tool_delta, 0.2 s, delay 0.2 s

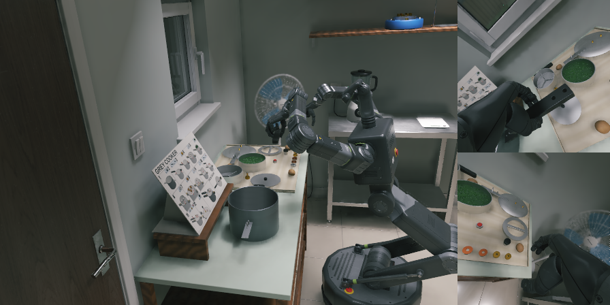R 415 707 2104, 0 100 0, -81 0 58, 63, tips 15 7 124, 24 86 125, 7 86 125, -10 41 65, -21 39 59. L 192 628 1718, 0 100 0, 97 0 -24, 23, tips 15 -28 124, 23 -65 125, 7 -65 125, -10 -42 56, -22 -42 51. Base. Camera 911, -3 38 92, 100 7 0

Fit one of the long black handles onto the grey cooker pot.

R500500500500500500499t500500500i500500500m500500500r500500500l500500500 L396492518500500500485t502481494i499509497m499509497r500500500l500500501 B500500500
